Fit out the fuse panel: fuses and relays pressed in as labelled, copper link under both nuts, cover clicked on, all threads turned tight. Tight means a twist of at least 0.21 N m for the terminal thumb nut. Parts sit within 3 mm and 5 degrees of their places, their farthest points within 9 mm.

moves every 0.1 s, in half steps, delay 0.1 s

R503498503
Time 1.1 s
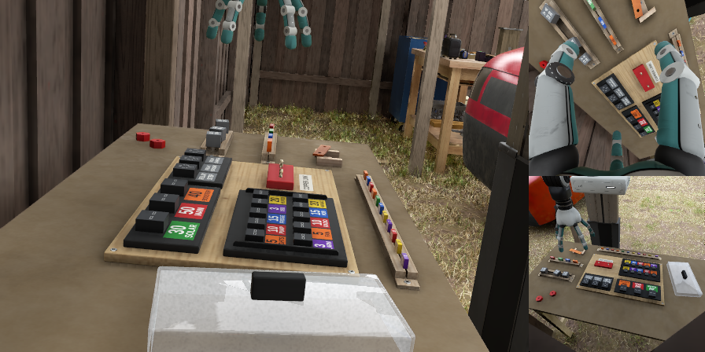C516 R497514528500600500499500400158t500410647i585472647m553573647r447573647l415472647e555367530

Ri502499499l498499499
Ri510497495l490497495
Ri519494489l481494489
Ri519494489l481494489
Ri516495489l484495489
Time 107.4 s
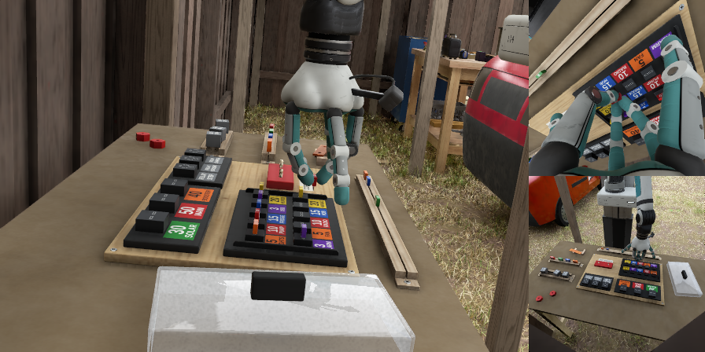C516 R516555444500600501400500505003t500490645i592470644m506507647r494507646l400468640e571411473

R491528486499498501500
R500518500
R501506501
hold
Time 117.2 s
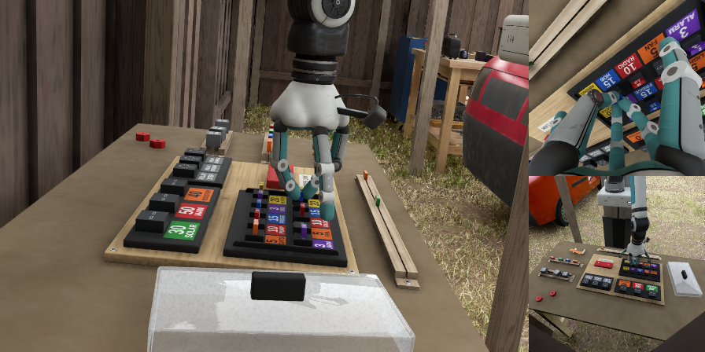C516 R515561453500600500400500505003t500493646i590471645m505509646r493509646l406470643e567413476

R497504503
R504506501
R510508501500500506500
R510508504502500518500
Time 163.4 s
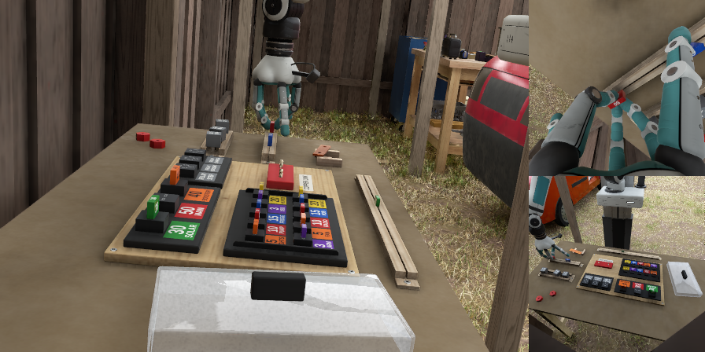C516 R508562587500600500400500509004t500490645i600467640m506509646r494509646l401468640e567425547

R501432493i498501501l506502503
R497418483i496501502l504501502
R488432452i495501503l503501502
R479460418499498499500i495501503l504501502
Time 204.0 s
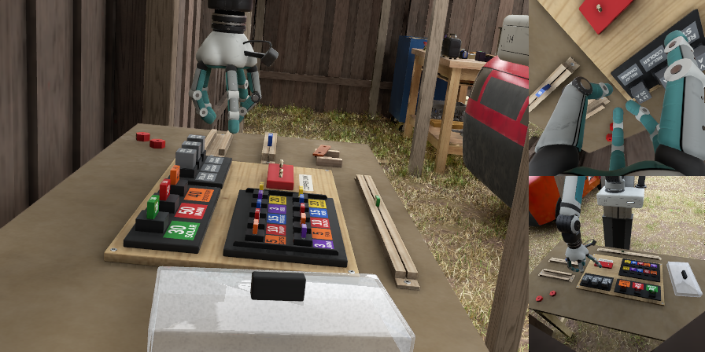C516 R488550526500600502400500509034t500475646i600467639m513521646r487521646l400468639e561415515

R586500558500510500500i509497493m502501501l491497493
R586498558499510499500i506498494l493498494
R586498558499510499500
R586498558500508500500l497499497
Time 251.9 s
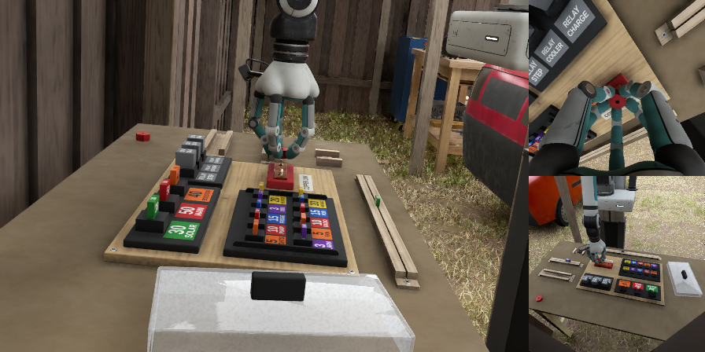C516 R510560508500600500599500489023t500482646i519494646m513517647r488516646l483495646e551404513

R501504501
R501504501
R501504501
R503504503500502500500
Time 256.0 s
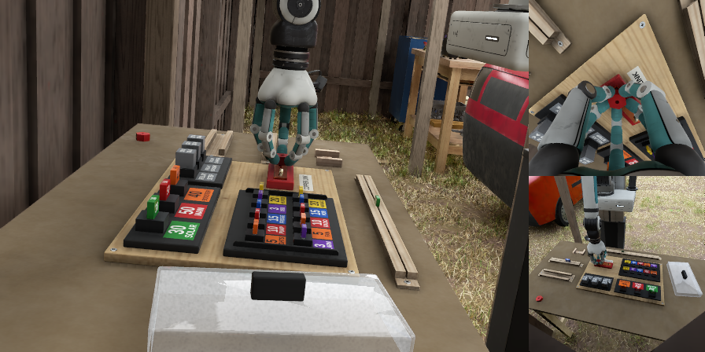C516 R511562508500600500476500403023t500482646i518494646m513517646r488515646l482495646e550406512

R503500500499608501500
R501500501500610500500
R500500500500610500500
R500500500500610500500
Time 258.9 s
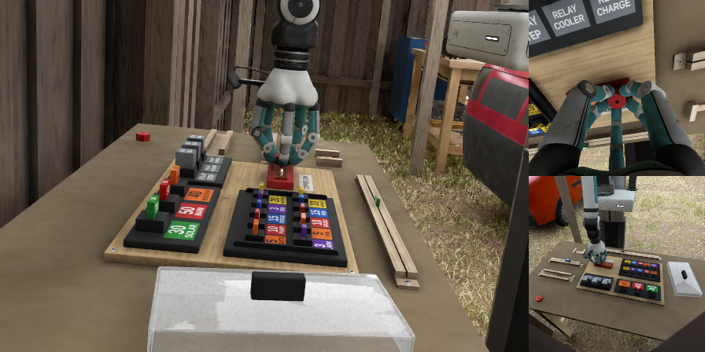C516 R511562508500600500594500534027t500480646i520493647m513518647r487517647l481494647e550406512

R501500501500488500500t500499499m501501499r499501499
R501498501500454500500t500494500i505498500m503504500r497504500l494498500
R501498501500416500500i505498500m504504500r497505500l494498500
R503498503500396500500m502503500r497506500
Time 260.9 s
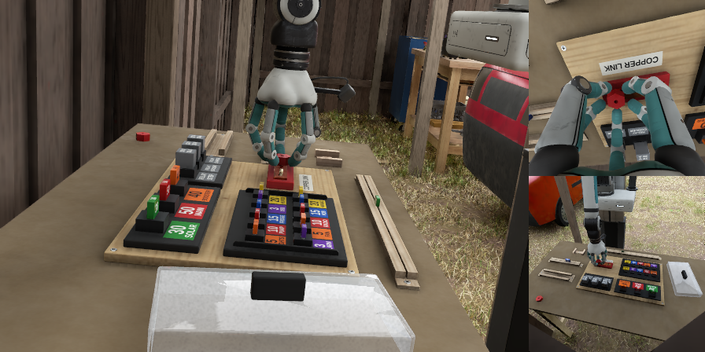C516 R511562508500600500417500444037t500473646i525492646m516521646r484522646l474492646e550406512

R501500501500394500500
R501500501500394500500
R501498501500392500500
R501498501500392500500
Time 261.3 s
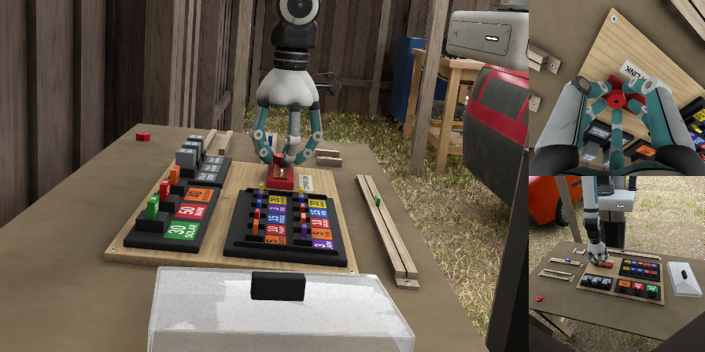C516 R511562508500600500481500402037t500473646i525492646m516521646r484522646l474492646e550406512

R501498501500392500500
R503498503500392500500
R503498503499394501500
R503498503499394501500
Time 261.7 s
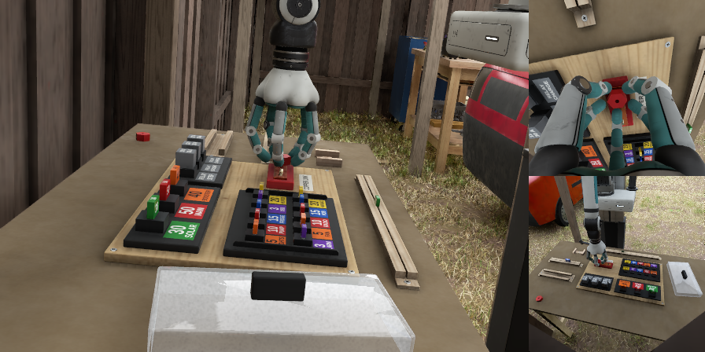C516 R511562508500600500557500418037t500473646i525492646m516521646r484522646l474492646e550406512

R501498501500392500500
R501498501501392501500
R501498501500420500500
R501498501500464500500
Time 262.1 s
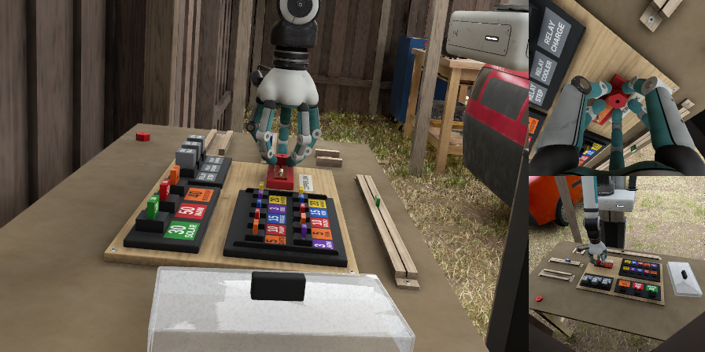C516 R511562508500600500598500480037t500473646i525492646m516521646r484522646l474492646e550406512

hold
hold
R503498503t500502500m499499500r500499500l501500500
Rt500505500i497501500m497496500r502497500l504501500
R501498501500504500500
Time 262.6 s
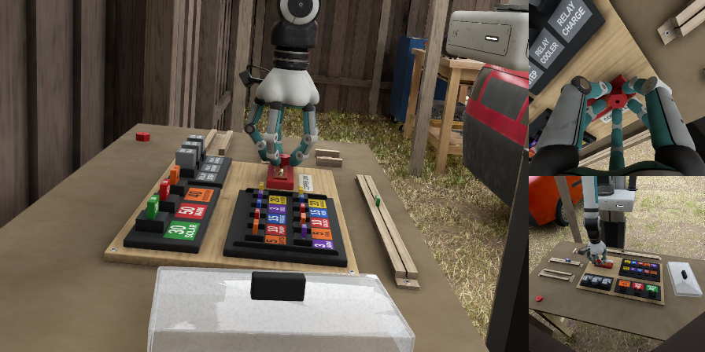C516 R511562508500600500599500488036t500474646i525492646m515521646r484522646l475492646e550405512

R501498501500512500500t500505500m497496500r502497500
R501498501499548501500t500505500i497501500m497496500r502497500l504501500
R503498503499584501500t500499500i497501501m497496500r502497501
R503498503500604500500t500499500i497501501m500500499r503497501l504501501
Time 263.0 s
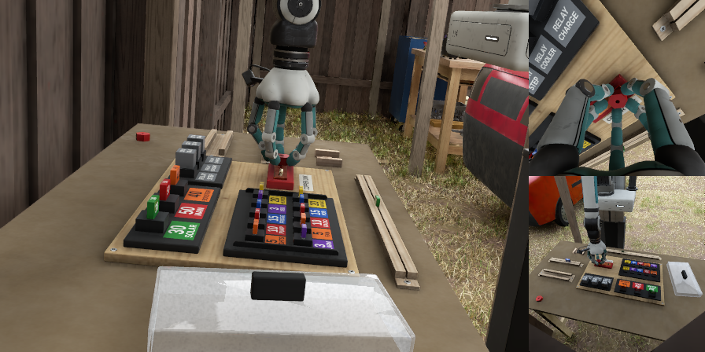C516 R510562508500600500594500465027t500479647i522493646m513517647r487518646l479493646e550405512

R501500501500608500500i496501500m500501499r500501500l499500500
R500500500500608500500i495502500r500500499l499500500
R501498501500606500500t500502499i497502499m497497499r502496498l504501499
R501498501500606500500t500507496i491505494m493491495r507490495l511503495
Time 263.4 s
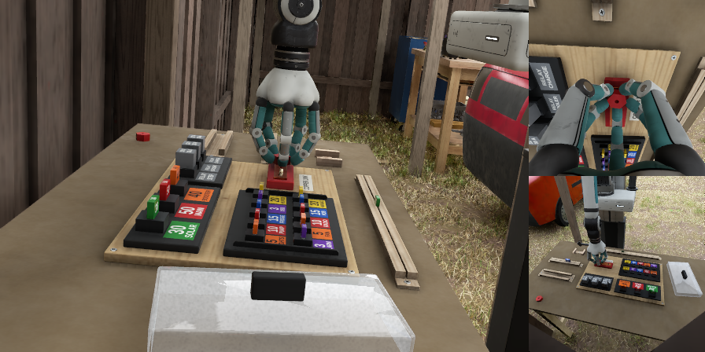C516 R511562508500600500542500409028t500478647i520491648m513518647r488518647l479493647e550405512

R501498501499608501500t500512494i484507490m489486491r511485491l517506491
R501498501499608501500t500513494i482508489m488484490r511484490l518506490
R501498501500608500500
R501498501500608500500m489485490
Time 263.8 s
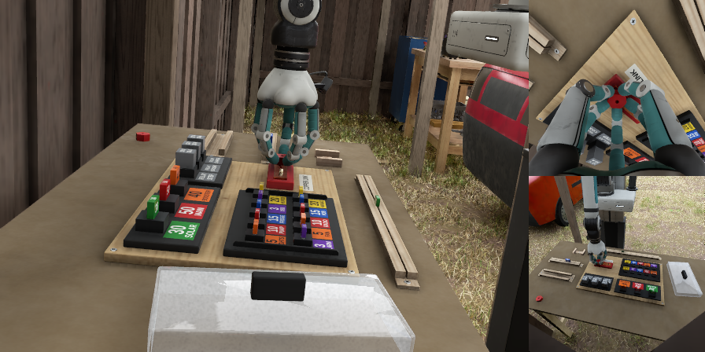C516 R511562508500600500465500406023t500481646i518491646m512516646r489515646l483494646e550406512

R501498501500608500500t500511494i483509490
R501498501499608501500m490485490
R501498501499606501500
R501496501500606500500
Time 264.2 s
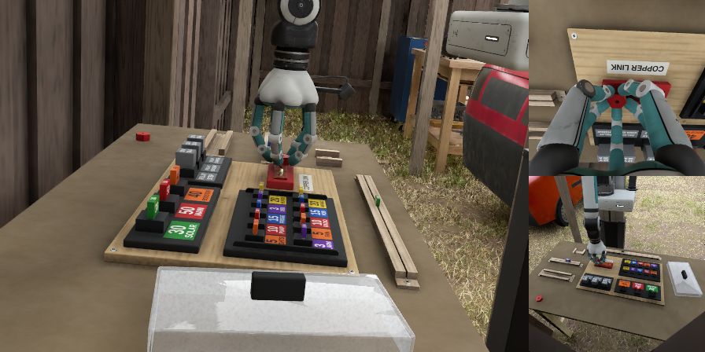C516 R511562508499600500409500459022t500481646i518491646m511516646r489515646l483494646e550406512

R500496500500608500500
R500498500499608501500
R501496501499608501500
R501496501499608501500
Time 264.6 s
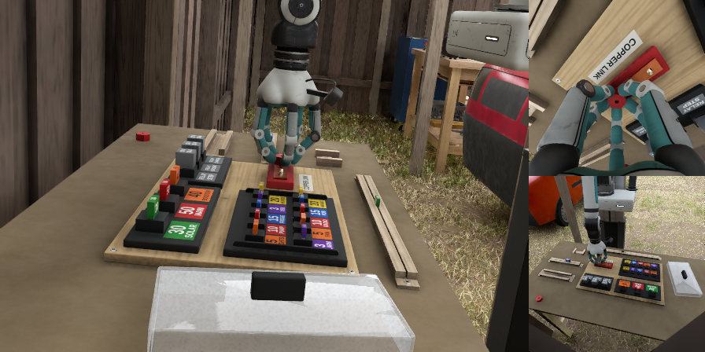C516 R511562508500600500407500536023t500481646i518491646m511516646r489515646l482494646e550406512

R500498500500608500500
R500496500500608500500i484509490m491484490r512485490l517506490
R500496500499606501500
R501496501499606501500
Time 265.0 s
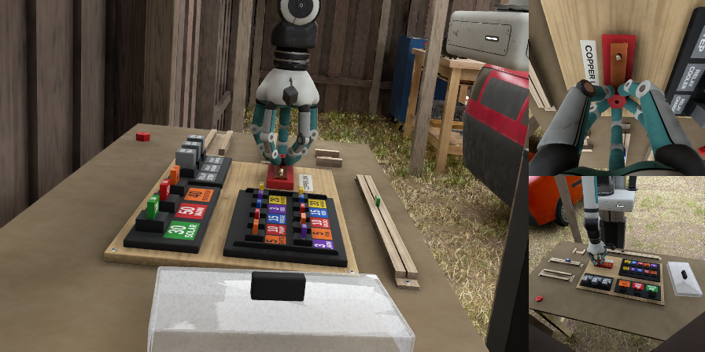C516 R511562508500600501460500592023t500481646i518492646m511516646r489515646l482494646e550406512

R501496501499608501500
R500496500499608501500
R500496500500608500500
R501496501500608500500
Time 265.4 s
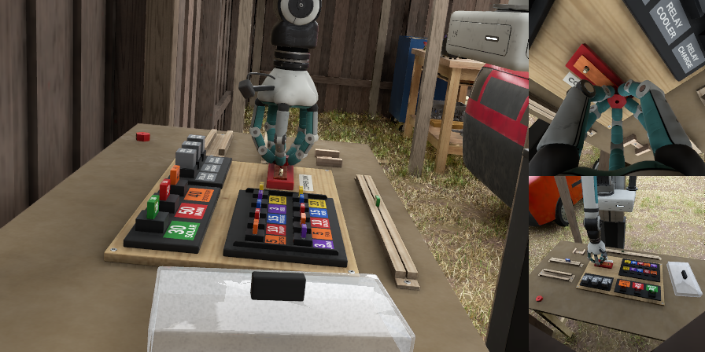C516 R511562508500600500537500593023t500481646i518491646m512516646r489515646l483495646e550406512

R501496501499608501500i484510490r511485489
R501496501499606501500
R501496501500580500500
R501496501500538500500
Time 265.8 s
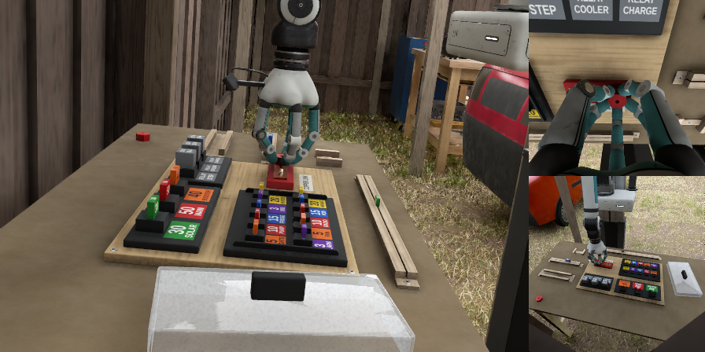C516 R511563508500600500591500541023t500481646i518491646m512516646r490515646l483495646e550406512

Rt500508496i487510492m492485491r510487491l514504492
Rt500506497i490509494m494488493r508489493l511503494
Rm493487493
Rt500507497
R500496503
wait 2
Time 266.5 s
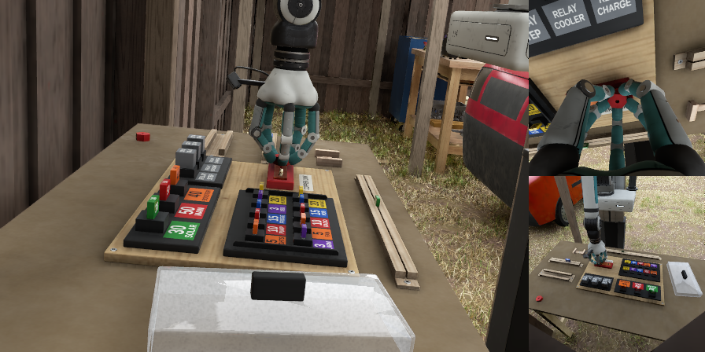C516 R511562508500600500594500533023t500480646i519492647m512516646r490515646l483494646e550406512

Rt500505498i491506496m495490495r506491495l509503496
R500496503500498500500t500502500i497502499m498497499r502497499l503501499
Rt500499500i501500500m500501500r500501500l499500500
R500496503500496500500
R501496501500496500500t500499499i501500499m501500499r500500499
R501498501500488500500t500499499i501500499m501500499r500500499l500499499
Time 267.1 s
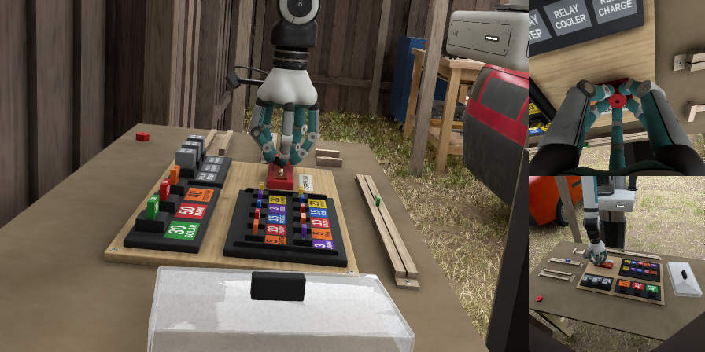C516 R510562508500600500594500535027t500479646i520491647m513518647r488517647l481494647e550405512

R503498503500454500500t500496500i503499500m503502499r499502499l497499499
R503498503500416500500t500495500i505499500m504503499r497505499l494498499
R503498503500396500500i504500500r496505499l494498500
R501500501500394500500t500498501m501502501r497504500
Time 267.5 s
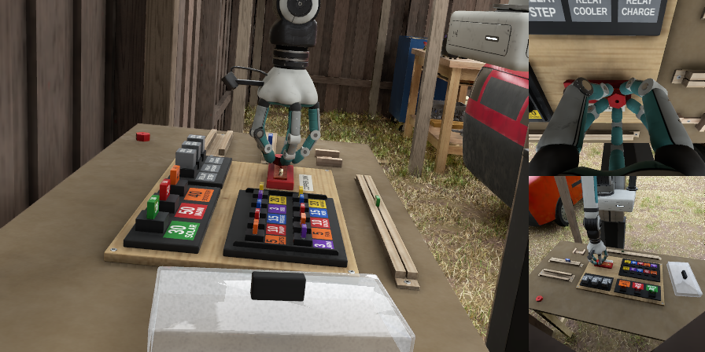C516 R510562508500600500571500571034t500475646i523491647m516520646r486520646l478493646e550405512

R501500501500394500500i501501500m500501501r499501501
R501498501500392500500
R503498503500392500500
R503498503500394500500
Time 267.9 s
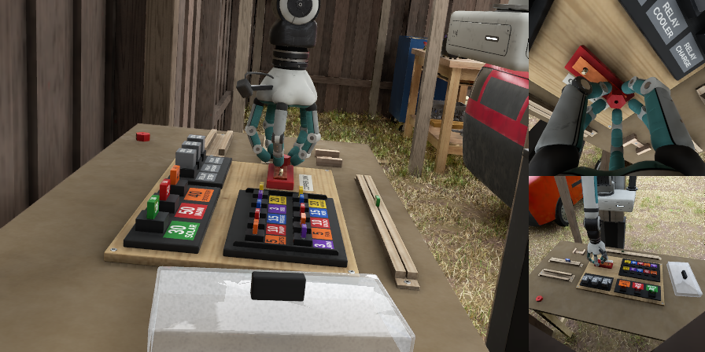C516 R510562508500600501500499600038t500474647i525491646m516522647r484522647l475492646e550405512

R501498501500394500500
R501498501500394500500
R501498501500392500500
R503498503499392499500
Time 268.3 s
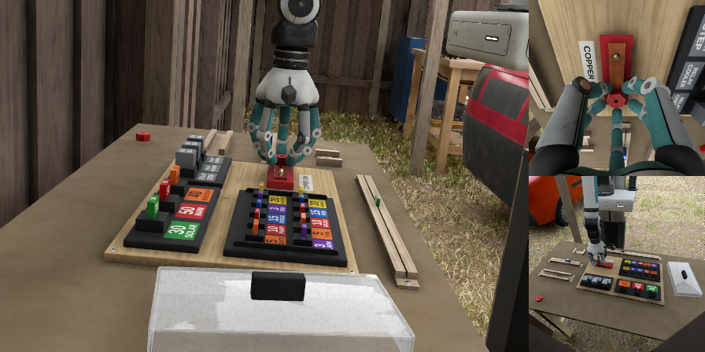C516 R510562508500600501429499571038t500474647i525492646m516522647r484522647l475492646e550405512

R501500501499394499500
R501500501500394500500
R501498501500392500500
R503498503500392500500
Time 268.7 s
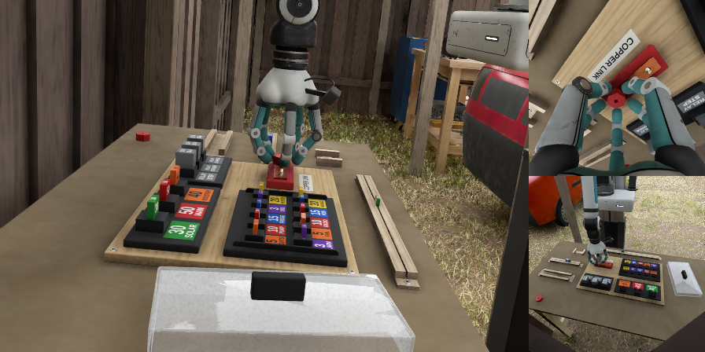C516 R510562508500600500400500500038t500474647i525492646m516522647r484522647l475492646e550406512

R501498501500394500500
R501498501500394500500
R501498501500394500500
R503498503500394500500
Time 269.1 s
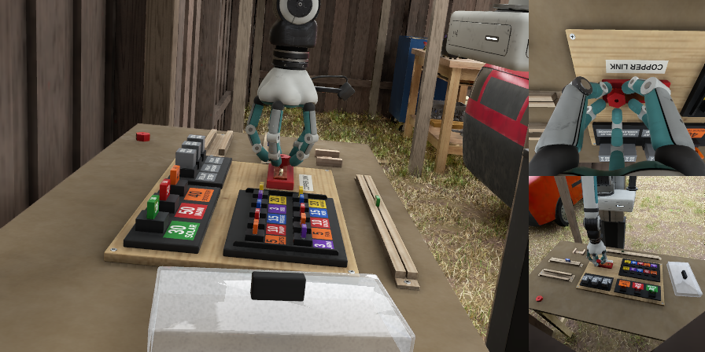C516 R510562508500600500429500429038t500474647i525492646m516522647r484522647l475492646e550406512

R503500503500392500500
R501500501500392500500
R501498501500394500500
R501498501500394500500
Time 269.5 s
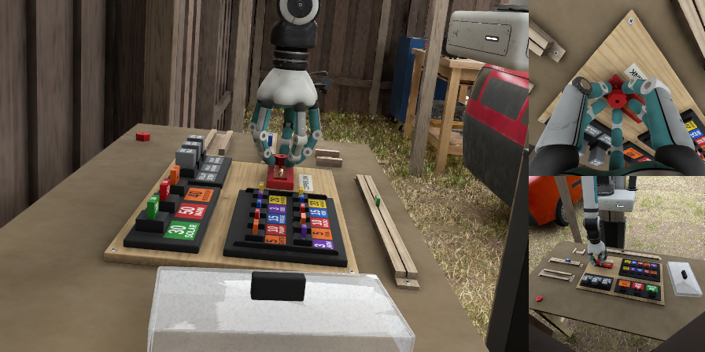C516 R510562508500600500500500400038t500474647i525492646m516522647r484522647l475492646e550406512

R503498503500394500500
R501498501500392500500
R501498501499392501500
R501498501499394501500
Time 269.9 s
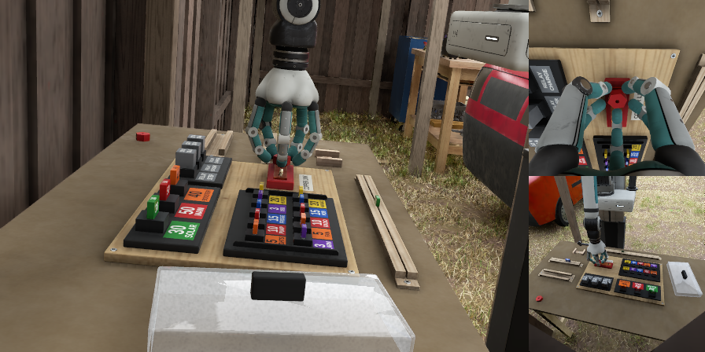C516 R510562508500600500571500430038t500474647i525492646m516522647r484522647l475492646e550406512

R503498503500394500500
R503498503500420500500
R501500501500462500500
hold
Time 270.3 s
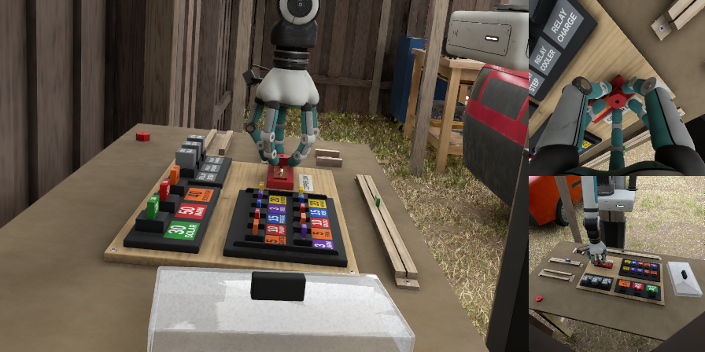C516 R511562508500600500599500487038t500474647i525492646m516522647r484522647l475492646e550406513

hold
hold
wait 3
R503500503
hold
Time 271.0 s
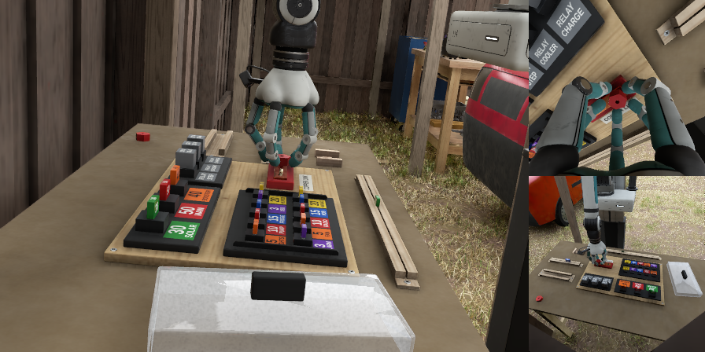C516 R510562508500600500599500488038t500474647i525492646m516522647r484522647l475492646e550406512

hold
R501498501t500501500r500499500l499500501
Rt500505500i497501500m497497500r502496500l502501501
R501498501500502500500t500506500i496502501m497496500r503495500l504501501
R501498501500504500500t500506500i496502500m497496500l505502500
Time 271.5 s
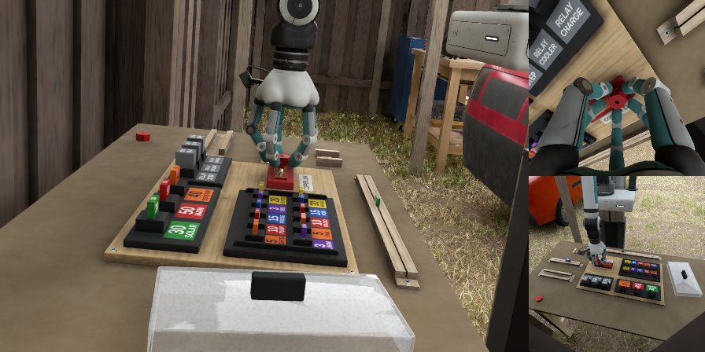C516 R511563508500600500599500487032t500478647i523492647m515520647r486519647l475492647e549406512

R501498501500512500500t500506500i495502500m497495500r504495500l506502500
R501498501499548501500i494502500m497495500r501499500l506502500
R503498503499584501500t500500499m496495499l506502499
R503500503500604500500i499500499m499500499l506502499
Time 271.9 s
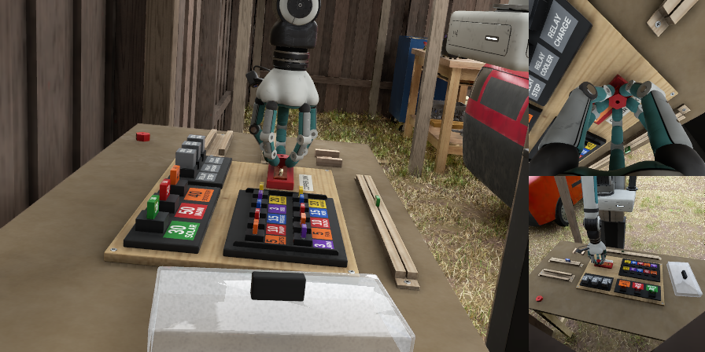C516 R510562508500600500589500455026t500480648i519494648m513517648r487519648l480494648e550406513

R501500501500608500500t500508497i493503496m495494496r505491496l507502496
R501500501500608500500t500513495i487505493m491489493r509485492l514504492
R501498501500606500500t500517492i481507489m486484489r513481488l519506488
R503498500500606500500t500515492
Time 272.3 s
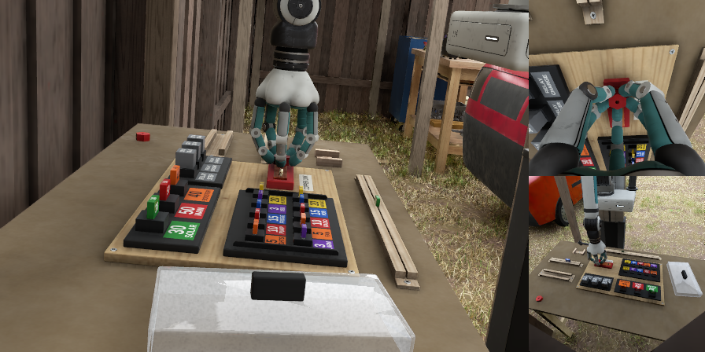C516 R511563508500600500531500405024t500482647i518494647m513515647r488518647l482494647e550406512

R503498500500608500500
R501498501500608500500i483507489
R501498501499608501500
R500498500499608501500
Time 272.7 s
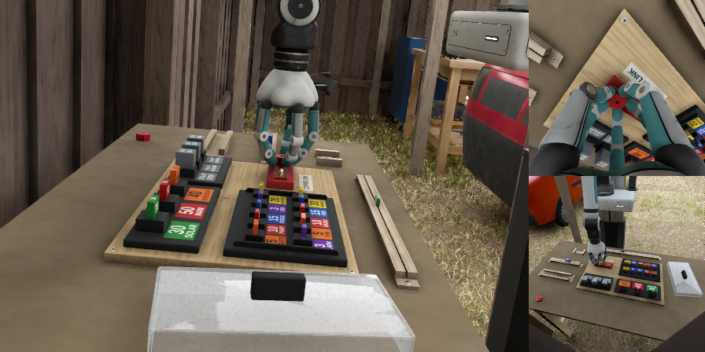C516 R511563508500600500455500411023t500482647i517494646m513515647r488517647l482494647e550406512

R500498500500608500500
R500498500500608500500
R500498500499606501500
R500496500499606501500
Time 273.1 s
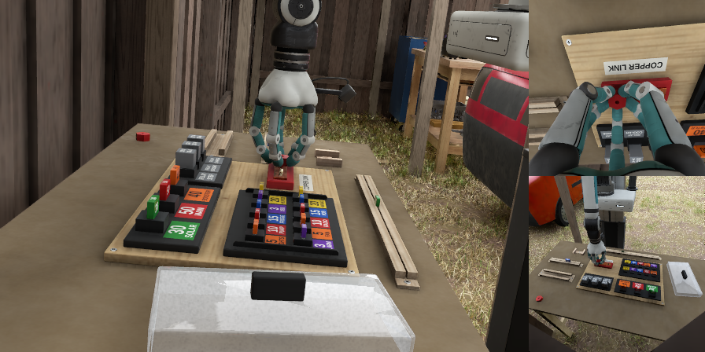C516 R511563508500600500405500469023t500482647i517494646m513515647r488517647l482494647e549406512

R500496500499608501500
R499498501500608500500i484508489m486486489l518505489
R499496501500608500500
R499496501499608501500
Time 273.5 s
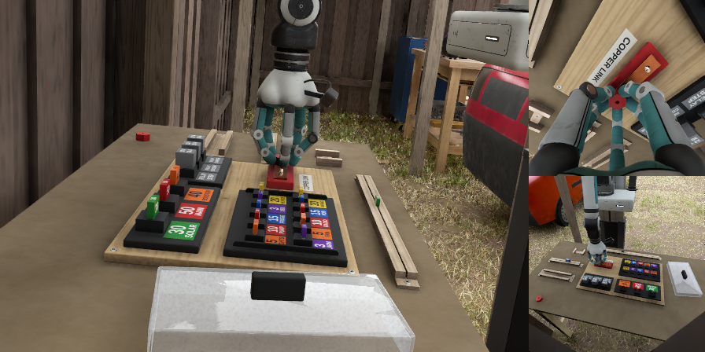C516 R511563508500600501411500546023t500482647i518494646m512515647r488517647l482494647e549406512

R499496501499608501500
R500496503499606501500
R500496503499606501500
R500496503500608500500
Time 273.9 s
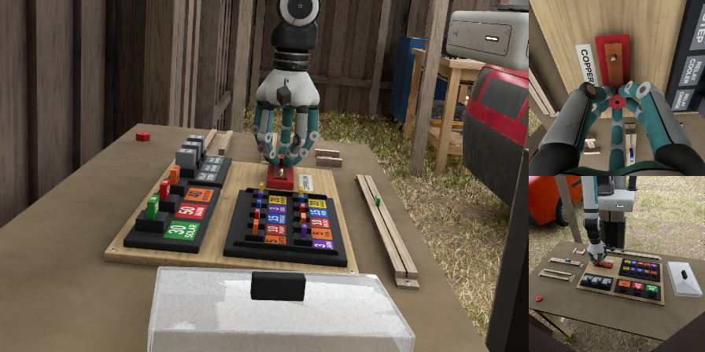C516 R511563508500600500470500595023t500482647i518494646m512515647r488517647l482494647e549406513

R500496503500608500500
R500496503501608501500
R500496503501608501500
R500496503499608501500
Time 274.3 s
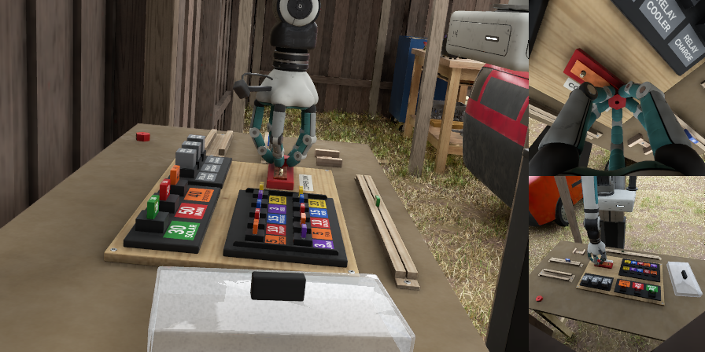C516 R511563508500600500547500588023t500482647i518494646m512515647r488517647l482494647e549406512

R501496501499608501500
R503496503500606500500
R503496503500580500500
R503496503500538500500
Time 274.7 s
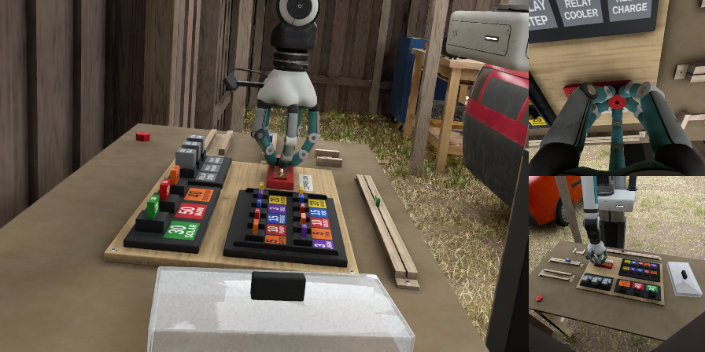C516 R511563508500600500593500536023t500482647i518494646m512515647r488517647l482494647e549406513

Rt500512493i487507492m487488491r511484490l515505491
Rt500511495i489506494m489491493r509487492l513505493
Rt500510495i490506494l512504493
Rt500505498i495503498m495495497r504494497l506502497
R501496501501498501500t500501500i499500500m500499500r501500500l501500500
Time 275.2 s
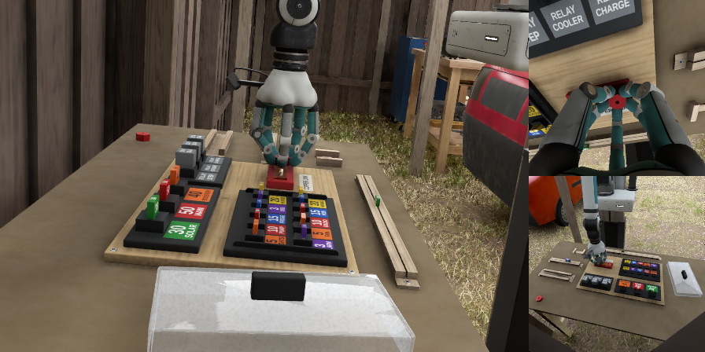C516 R510563508500600500595500532024t500482647i518494646m512516647r488518647l481494647e549406513

Rt500499500i500500499m501500500r500501500l500500499
R503498503500498500500i500500499m500500499l500500499
R503498503500496500500t500499499i501500499m500500499r500500499l500500499
R501498501500494500500t500499499m501501499r499501499l499500499
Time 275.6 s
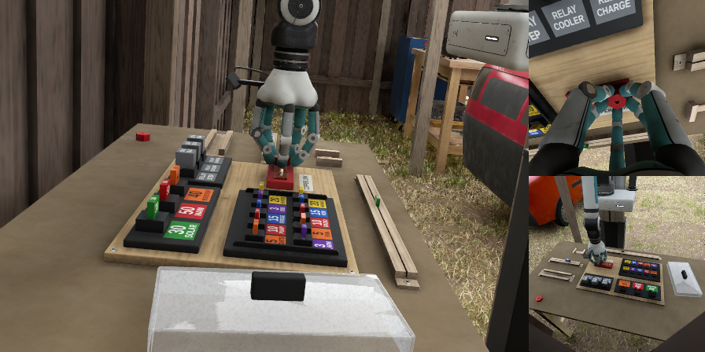C516 R511563508500600500594500534027t500480648i519494646m513517647r487519648l480493647e550406512

R501498501500468500500t500494499i505498500m503505500r497504499l495499500
R501498501500428500500t500492499i507498500m503506500r496505499l493498500
R501498501500402500500t500494500i506498500m502504500r497503500
R501498501500394500500t500498500i503499500r499500500l498500500
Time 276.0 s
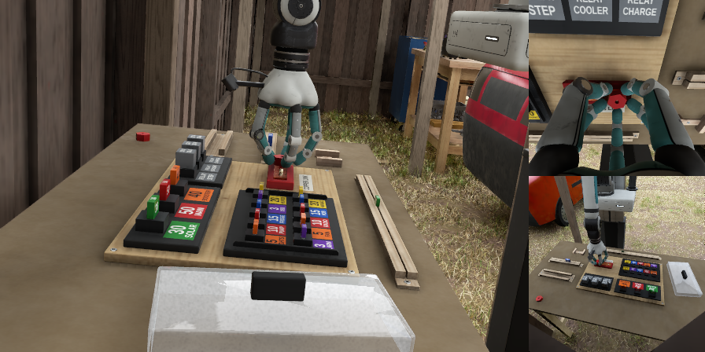C516 R511563508500600500570500571039t500473646i525492646m516522647r484523647l474491647e550406512

R503498503500394500500
R503498503500394500500
R501498501500394500500
R501500501500392500500
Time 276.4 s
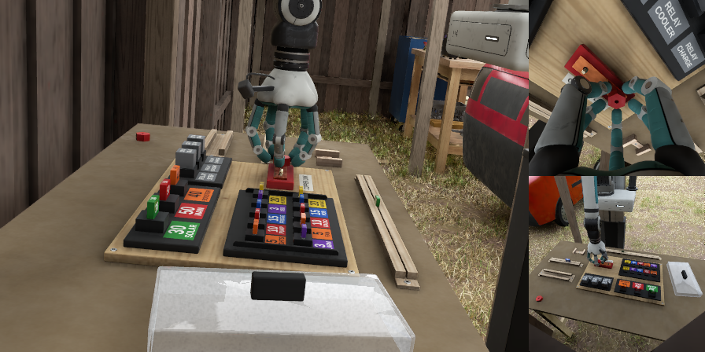C516 R511563508500600500500500600038t500473647i526492646m516522647r484522647l474492647e550406512

R501500501500392500500
R501498501500394500500
R501498501500394500500
R503498503500392500500
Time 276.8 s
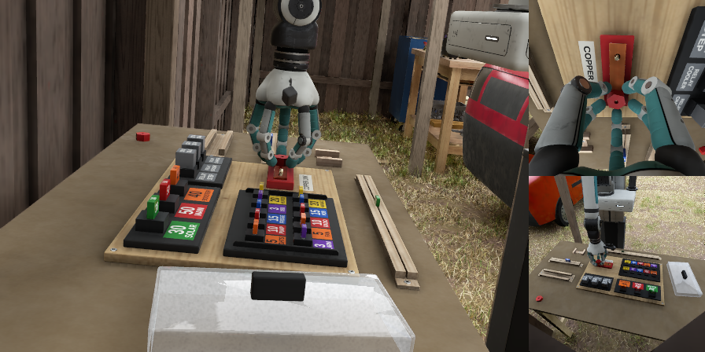C516 R510563508499600500429499570038t500473647i526492646m516522647r484522647l474492647e550406512

R503498503500392500500
R501498501500394500500
R501500501501394499500
R501500501501392499500
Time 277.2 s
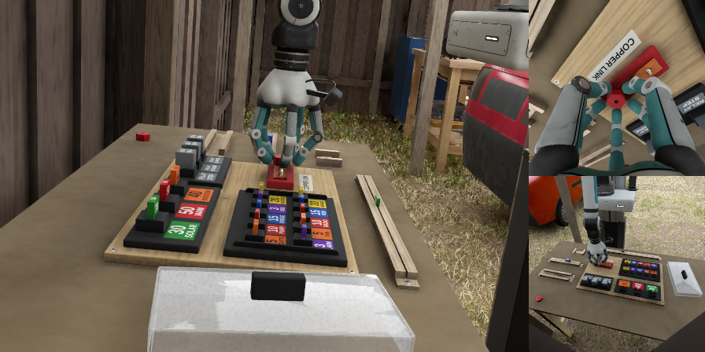C516 R511563508500600500400500499038t500473647i526492646m516522647r484522647l474492647e549406512

R501498501500392500500
R503498503500394500500
R503498503500394500500
R501498501500392500500
